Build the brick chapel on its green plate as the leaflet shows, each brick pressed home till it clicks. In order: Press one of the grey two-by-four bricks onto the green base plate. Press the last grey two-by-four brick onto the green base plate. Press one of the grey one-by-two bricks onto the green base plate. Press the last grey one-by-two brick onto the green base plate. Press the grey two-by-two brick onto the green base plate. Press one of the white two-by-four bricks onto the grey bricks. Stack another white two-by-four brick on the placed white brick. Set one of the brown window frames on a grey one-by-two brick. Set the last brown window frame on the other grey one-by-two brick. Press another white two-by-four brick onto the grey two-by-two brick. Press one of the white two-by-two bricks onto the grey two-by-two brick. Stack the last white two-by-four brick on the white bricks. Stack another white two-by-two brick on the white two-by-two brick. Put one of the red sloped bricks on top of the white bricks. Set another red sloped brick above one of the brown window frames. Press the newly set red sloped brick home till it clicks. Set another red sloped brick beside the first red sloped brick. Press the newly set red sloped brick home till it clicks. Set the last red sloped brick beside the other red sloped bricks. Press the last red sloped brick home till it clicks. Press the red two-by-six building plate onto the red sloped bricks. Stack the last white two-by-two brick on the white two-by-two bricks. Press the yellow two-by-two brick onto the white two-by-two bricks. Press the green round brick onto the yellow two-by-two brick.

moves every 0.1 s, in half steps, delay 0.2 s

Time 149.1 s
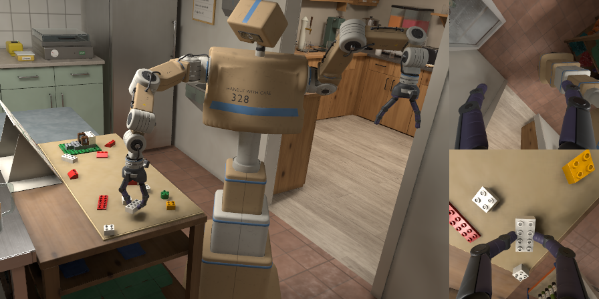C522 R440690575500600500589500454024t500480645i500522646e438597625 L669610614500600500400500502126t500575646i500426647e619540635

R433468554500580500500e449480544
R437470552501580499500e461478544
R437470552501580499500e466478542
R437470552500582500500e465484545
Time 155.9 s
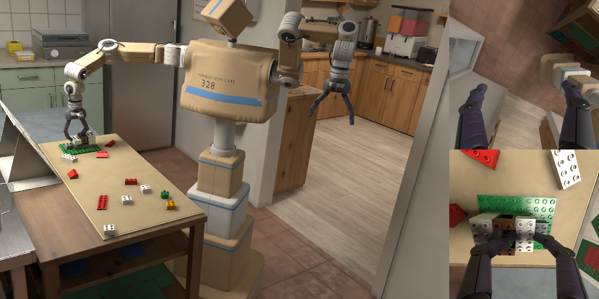C522 R349690706498600499418498443024t500480645i500522646e379595745 L608610612500600500407500537126t500575646i500426647e569540649

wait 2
R504496502
hold
Rt500529485i500455472
R504498502
R504502502501500498500
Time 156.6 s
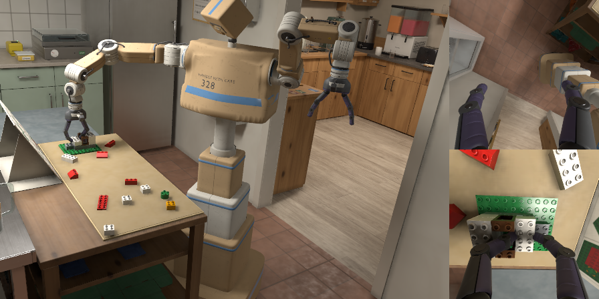C522 R349690705498600499418498443024t500481645i500522646e379596745 L608610612500600500407500537126t500575646i500426647e569540649

R504506502
R504510502501500498500
R504512502
R503514504
R503518504t500530485i500456475
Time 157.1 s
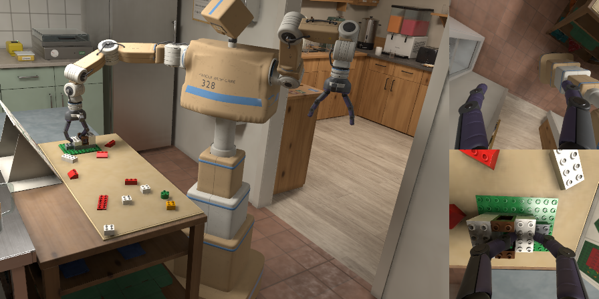C522 R349691705499600499418499443024t500481645i500522645e379596744 L608610612500600500407500537126t500575646i500426647e569540649

R503522504
R502522505
hold
R503518504
